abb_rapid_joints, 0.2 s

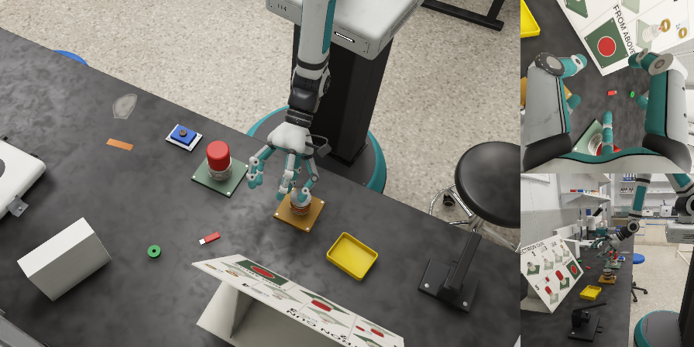R joints -28 33 137 16 -41 83, 540 205 169, 75 19 -63, 28 -96 5, 103, tips 0 -59 147, 57 -19 146, 35 48 146, -34 48 147, -54 -18 147. Torso joints 728. Base. Camera 1033 536 1153, -43 -33 -84, -60 80 -1
MoveAbsJ [-28.1,32.8,137.5,16.3,-41.3,83.1], vmax, fine, tool0;
g_MoveTo 102.8;
Set_thumb [0.0,-59.4,146.9];
Set_index [57.2,-18.8,146.4];
Set_middle [35.5,48.2,146.3];
Set_ring [-34.2,48.1,147.0];
Set_little [-54.3,-17.9,146.9];
Set_torso [728.4];
Set_base [0.0,0.0,0.0];

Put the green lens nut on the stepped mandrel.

MoveAbsJ [-21.1,32.8,131.4,13.0,-30.5,60.2], vmax, fine, tool0;
Set_thumb [0.0,-59.7,146.9];
Set_index [56.9,-18.8,146.4];
Set_middle [36.0,47.6,146.3];
Set_ring [-34.7,48.6,147.0];
Set_little [-55.8,-18.2,146.4];
Set_base [0.0,0.1,0.0];
